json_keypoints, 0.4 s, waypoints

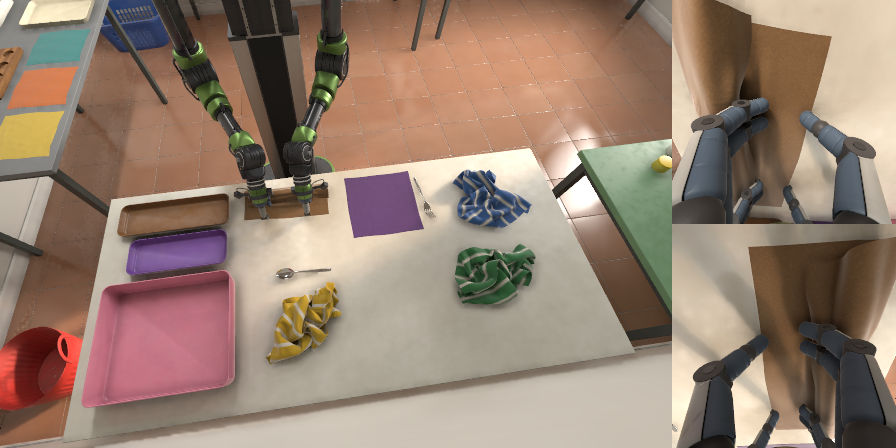R 442 -81 19, 0 0 -100, -100 0 0, 34, tips 0 -26 146, 12 25 147, -12 25 147. L 447 71 19, 0 0 -100, 100 0 0, 34, tips 0 26 145, 12 -25 146, -12 -25 146. Base. Camera 1044 117 1057, -44 5 -90, 13 99 -1
{"right": {"points": [441.6, -80.9, 139.4, 468.6, -80.8, 19.4, 414.8, -80.8, 19.4], "thumb": [0.0, -26.1, 145.6], "index": [11.5, 24.9, 146.8], "middle": [-11.5, 24.8, 146.8]}, "left": {"points": [446.7, 71.4, 139.0, 473.5, 71.0, 19.0, 419.6, 70.9, 19.1], "thumb": [0.0, 26.3, 145.3], "index": [11.5, -24.6, 146.4], "middle": [-11.5, -24.8, 146.5]}, "base": [0.0, 0.0, 0.000]}

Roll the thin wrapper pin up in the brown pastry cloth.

{"right": {"points": [441.1, -80.4, 134.8, 467.8, -81.1, 14.8, 413.8, -81.1, 14.9], "thumb": [0.0, -26.2, 145.6], "index": [11.5, 24.3, 146.7], "middle": [-11.5, 24.1, 146.7]}, "left": {"points": [445.5, 72.3, 135.5, 472.2, 71.6, 15.5, 418.4, 71.5, 15.5], "thumb": [0.0, 25.7, 145.2], "index": [11.5, -24.1, 146.3], "middle": [-11.5, -24.2, 146.4]}}
